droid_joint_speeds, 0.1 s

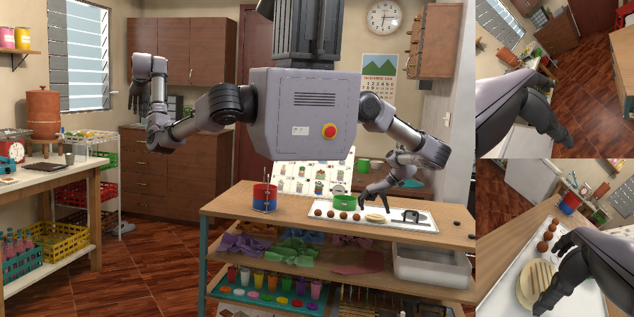R joints -7 63 82 106 -65 -77, 386 -531 838, 4 7 -100, 54 84 8, 91, tips 16 -22 119, 24 84 126, 5 84 125, -11 40 67, -27 37 60. L joints 57 26 95 27 -115 3, 592 425 1214, 0 0 -100, -100 0 0, 96, tips 15 12 123, 26 -105 124, 5 -106 125, -16 -106 122, -40 -102 103. Torso joints 789. Base. Camera -1178 521 1357, 95 -27 -18, -26 -96 4

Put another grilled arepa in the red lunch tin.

[0.00, 0.00, 0.00, 0.00, 0.00, 0.00, 0.03, 0.000, 0.000, 0.000, 0.000, 0.000, 0.000, 0.000, 0.000, 0.000, 0.000, 0.000, 0.000, 0.000, 0.000, 0.000, 0.00, 0.00, 0.00, 0.00, 0.00, 0.00, 0.00, 0.000, 0.000, 0.000, 0.000, 0.000, 0.000, 0.000, 0.000, 0.000, 0.000, 0.000, 0.000, 0.000, 0.000, 0.000, 0.000, 0.000, 0.000, 0.00]
